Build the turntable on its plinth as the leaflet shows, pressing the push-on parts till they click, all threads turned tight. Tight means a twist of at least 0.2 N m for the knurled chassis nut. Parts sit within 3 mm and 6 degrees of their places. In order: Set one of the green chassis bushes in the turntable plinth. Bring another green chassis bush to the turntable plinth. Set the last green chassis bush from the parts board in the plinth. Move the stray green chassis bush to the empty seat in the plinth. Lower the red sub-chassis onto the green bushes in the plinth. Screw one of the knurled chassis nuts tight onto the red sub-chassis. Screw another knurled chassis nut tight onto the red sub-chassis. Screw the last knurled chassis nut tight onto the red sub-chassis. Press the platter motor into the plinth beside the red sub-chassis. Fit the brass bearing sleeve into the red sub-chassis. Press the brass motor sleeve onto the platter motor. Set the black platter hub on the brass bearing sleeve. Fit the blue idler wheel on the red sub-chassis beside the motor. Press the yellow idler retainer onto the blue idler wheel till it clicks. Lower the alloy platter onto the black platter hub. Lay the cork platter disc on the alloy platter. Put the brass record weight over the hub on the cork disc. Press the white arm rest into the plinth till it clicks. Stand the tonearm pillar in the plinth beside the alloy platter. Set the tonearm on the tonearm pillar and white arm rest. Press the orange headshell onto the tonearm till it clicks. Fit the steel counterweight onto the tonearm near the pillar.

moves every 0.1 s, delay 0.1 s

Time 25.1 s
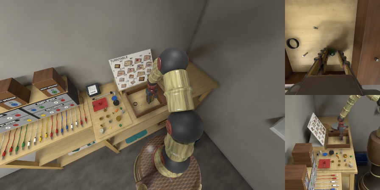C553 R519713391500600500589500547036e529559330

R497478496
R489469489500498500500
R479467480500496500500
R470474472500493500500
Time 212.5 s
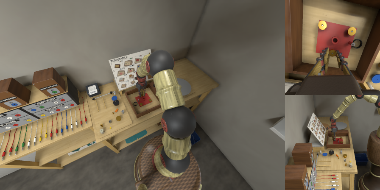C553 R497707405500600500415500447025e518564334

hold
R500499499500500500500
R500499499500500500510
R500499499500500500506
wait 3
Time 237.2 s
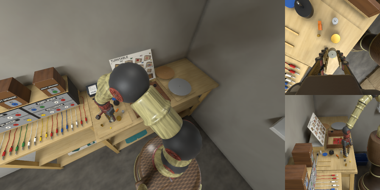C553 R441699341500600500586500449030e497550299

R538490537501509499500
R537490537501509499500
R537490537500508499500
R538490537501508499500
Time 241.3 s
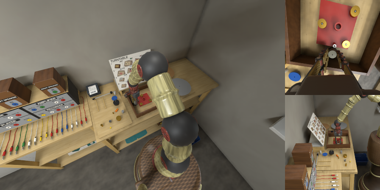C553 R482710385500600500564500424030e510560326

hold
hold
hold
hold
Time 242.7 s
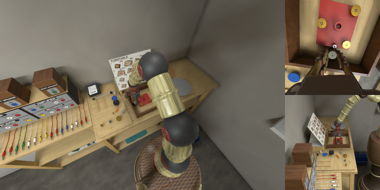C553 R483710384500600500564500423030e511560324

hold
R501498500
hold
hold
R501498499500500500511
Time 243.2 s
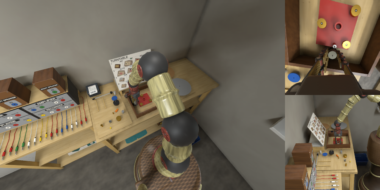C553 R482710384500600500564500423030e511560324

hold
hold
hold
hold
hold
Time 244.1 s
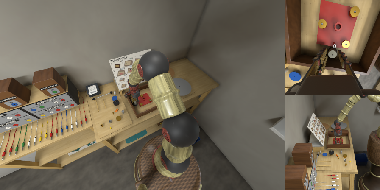C553 R483706384500600500564500423041e512557321

R501482499
R501491500
R501497500
hold
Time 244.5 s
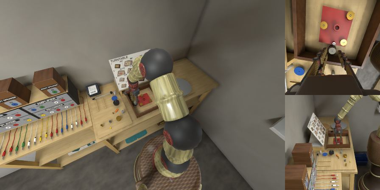C553 R482700384500600500564500423041e513554320

hold
R498490496
R492482492500498501500
R481482484500491501500
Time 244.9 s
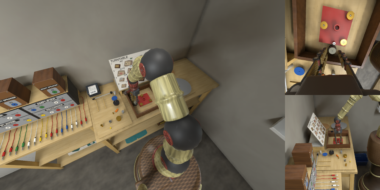C554 R481698383500600500565500424041e513552316

R471488475500482500500
R464495470500476500500
R461499468500473500500
R460501468500474500500
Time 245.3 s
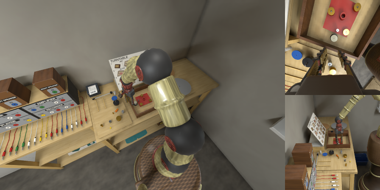C553 R468694372500600500583500445041e507550310

R461501468500475501500
R461502467499475501500
R461502467499476501500
R461502468499476501500
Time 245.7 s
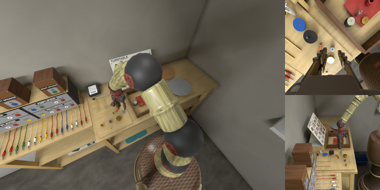C553 R450695358501600501598500480041e499551304

R461502468499476501500
R461502467500476501500
R461502467500475501500
R461503468499473501500
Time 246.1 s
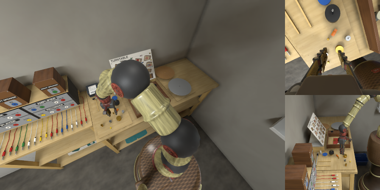C553 R433697344500600501599499516041e491553299

R462504469499472501500
R467508473500477501500
R472509478500484501500
R483510485499492501500
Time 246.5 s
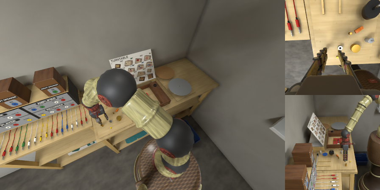C553 R418700331501600501586499551041e482557295

R492509493
R498508498
R501504499
R502502499
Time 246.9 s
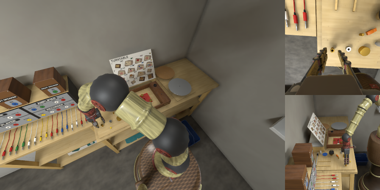C553 R414704328500600500584500554041e479559295

hold
hold
R501499500
hold
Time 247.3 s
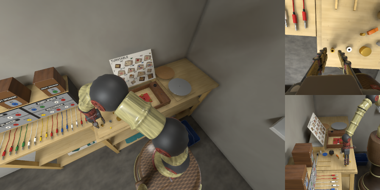C553 R414705328500600500584500554041e479560295

hold
R501504500
R501509500
R501509500
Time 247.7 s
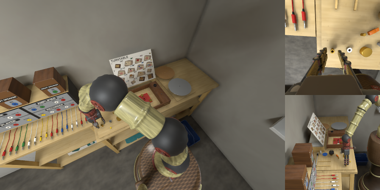C553 R414708329500600500584500554041e477561296

R501505500
R502503499
hold
hold
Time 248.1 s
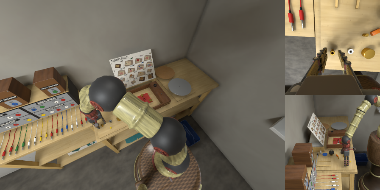C553 R414710328500600500584500554041e476562297

hold
R502499499
R502499498
R502498498
hold
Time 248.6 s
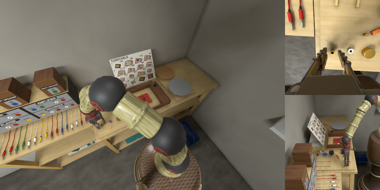C553 R414710328500600500584500554041e477562296

hold
hold
R502498500500500499460
hold
R501499499
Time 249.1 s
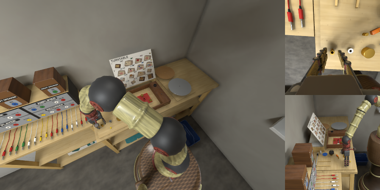C553 R414710328501600500584500554041e476562296

hold
hold
hold
hold
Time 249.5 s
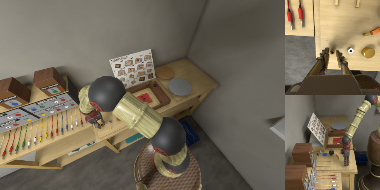C553 R414710328501600500584499554018e476563296

hold
hold
hold
hold
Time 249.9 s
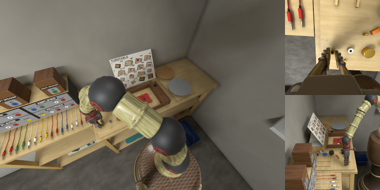C553 R414710328501600500584499554017e476563296

hold
hold
hold
R505488502
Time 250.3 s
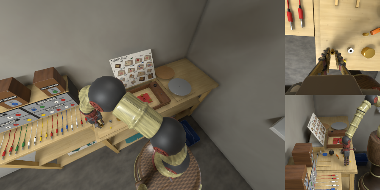C553 R414710328501600500584499554016e476563296

R510479506
R522475515
R534478523
R541482528500500500500
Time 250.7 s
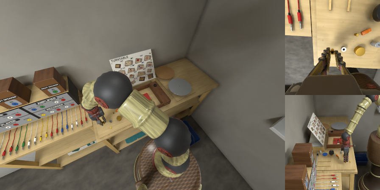C553 R423701335500600500584500554016e485556297

R543486530
R543489530
R542490529
R543490529
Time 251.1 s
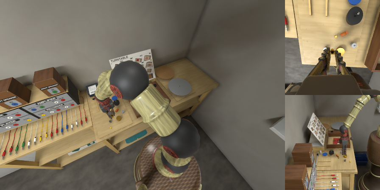C553 R440697347500600500584501554016e496551301

R543490530
R543490530
R543490530
R543489530
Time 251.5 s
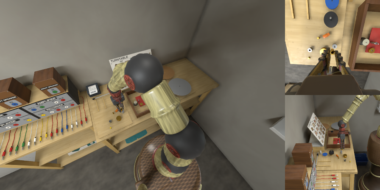C553 R458693361500600500584500554016e505549305

R543489530
R543490530
R543490531
R543490531
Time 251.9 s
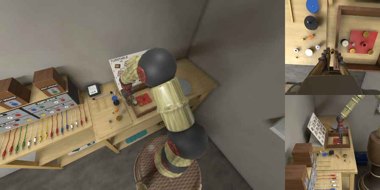C553 R476689374500600500584500554016e514547309

R543490531
R544492531
R543495530
R539503527
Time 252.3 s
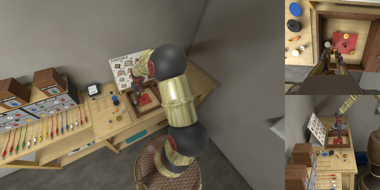C553 R494686387500600500584500554016e521548314

R532510523
R520514514
R508513505501500500500
R501510500
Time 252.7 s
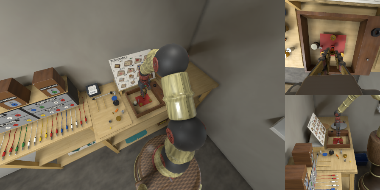C554 R503692394500600500584500554016e523551320

R500505498
R500502499
hold
hold
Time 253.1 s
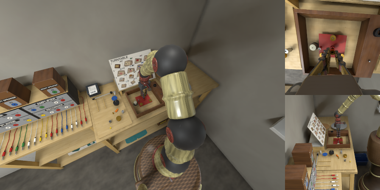C553 R503694394500600500584500554016e523552321

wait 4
R500499498
hold
hold
hold
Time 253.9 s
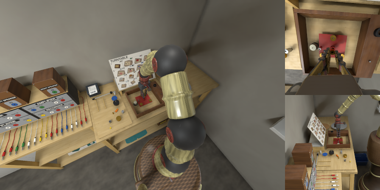C553 R503694394500600500584500554016e523552321

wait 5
R501503499
R502508499
R502509499
R501506499
R501504499
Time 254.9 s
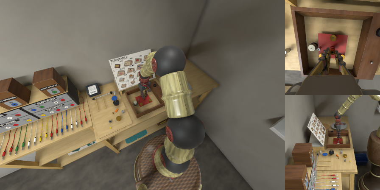C553 R503698394500600500584500554016e523554323

R501503499
hold
hold
hold
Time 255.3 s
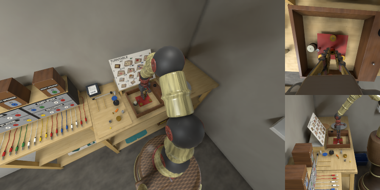C553 R503699394500600500584500554016e523555323

R501504499
R501509499
R500509499
R500506499
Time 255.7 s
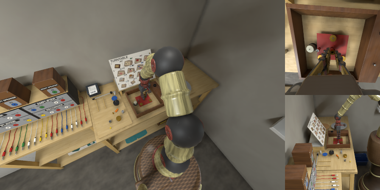C553 R504702394500600500584500554016e522556325

hold
R501499499
hold
hold
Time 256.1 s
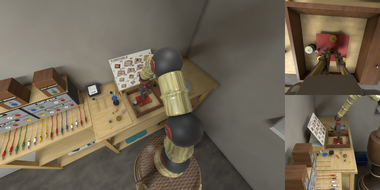C553 R503704394500600500584500554016e522557326

R500499499500500500511
hold
hold
hold
hold
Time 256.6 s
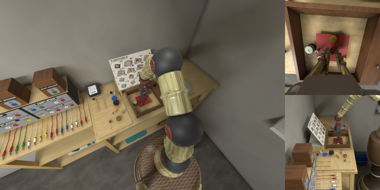C553 R503704394500600500584500554027e522557326

hold
R501497499
R501494500
R501490500
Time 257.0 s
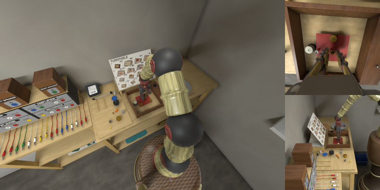C553 R503703394500600500584500554027e522556325

R501489499
R500490499
R500493499
hold
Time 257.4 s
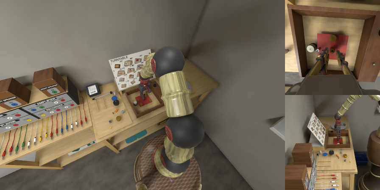C553 R503699394500600500584500554027e523555323

hold
hold
R496490497
R489483493500498500500
R475483487500490500500
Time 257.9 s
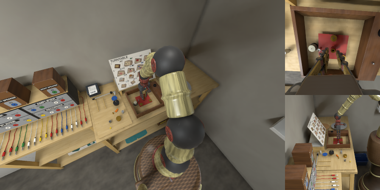C554 R501696393500600500583500555027e522553321

R463491480500482500500
R455497477500479500500
R453501477500478500500
R454504477499478500500
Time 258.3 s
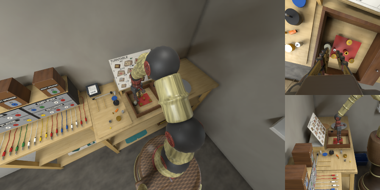C553 R483694384501600501564499577027e514551316

R454505477499478501500
R454505477500479501500
R455504477500480501500
R455504476499479501500
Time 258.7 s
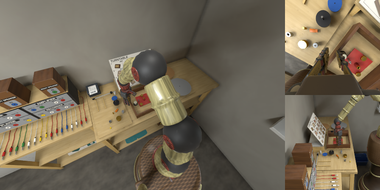C553 R463697374501600501536499593027e504553313

R455505477499479501500
R455506477500478501500
R455507478500477502500
R460509479499480501500
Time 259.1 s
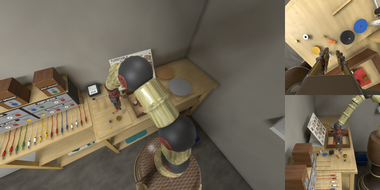C553 R443700363501600501503499600027e494557310

R466511483499484501500
R478512489500491501500
R490511495
R498507498
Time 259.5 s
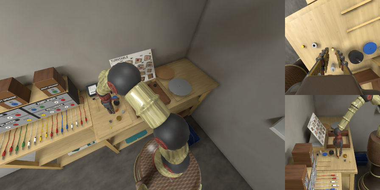C553 R432706358501600500488500599027e487561310

R501504499
R502502499
R501501500
hold
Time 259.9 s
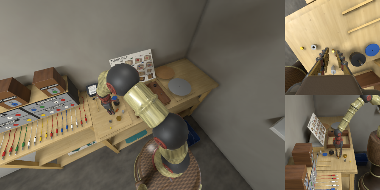C553 R432708358501600500488500599027e486562310

hold
R502498499
R502498499
hold
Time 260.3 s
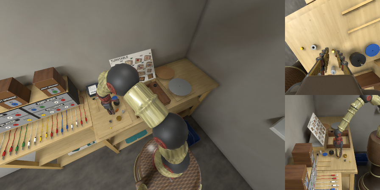C553 R432708358500600500488500599027e486562310

hold
hold
R502498500
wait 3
R502507501
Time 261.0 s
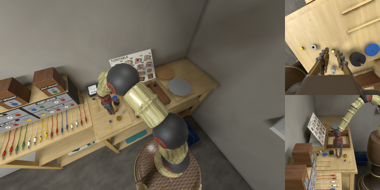C553 R432708358500600500488500599027e486562311

R502514502499500501500
R502514501
R501509500
R502504499
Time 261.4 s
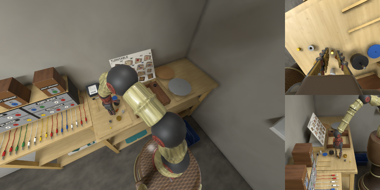C553 R432713359500600499488501599027e484566313

R501500499
R501499499
hold
hold
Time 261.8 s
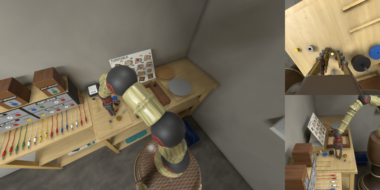C553 R432715359500600499488501599027e484566313

hold
R501498500500500500473
hold
hold
R502498499
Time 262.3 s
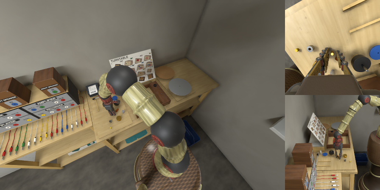C553 R432715359500600499488501599027e484566313

hold
hold
hold
hold
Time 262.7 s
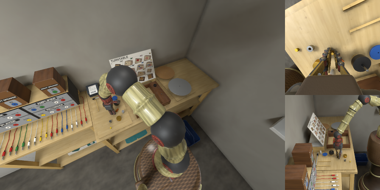C553 R432714359500600499488501599010e484566313

hold
hold
hold
hold
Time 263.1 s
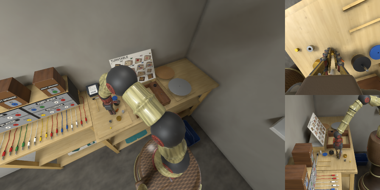C553 R432714359500600499488501599009e484566313

hold
hold
R505488501
R511479504
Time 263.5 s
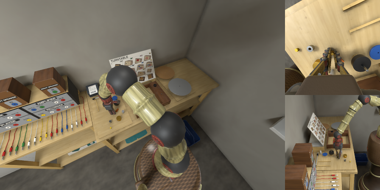C553 R433713359500600499488501599009e485565313

R524473511
R537474517
R544477520
R546481521
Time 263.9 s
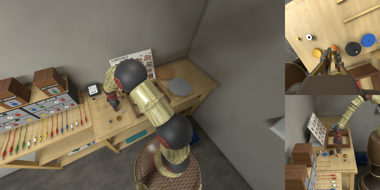C553 R446703366499600499488501599009e496557313

R546484522
R546484522
R547485521
R547486522
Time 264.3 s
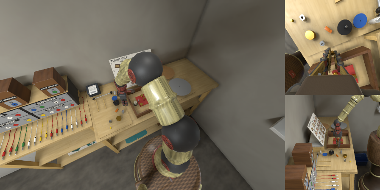C553 R466696376499600499488501599009e507553314

R544490520
R539494518
R527501512
R514507506
